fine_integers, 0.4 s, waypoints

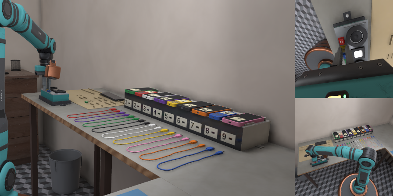R 239 555 66, 0 0 -100, 93 37 0, 11. Camera 289 -1100 360, 29 94 -20, 96 -29 5
23936,55521,6639,17672,25961,-56,1060

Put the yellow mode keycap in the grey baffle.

23854,55451,6512,17672,25963,-76,2560
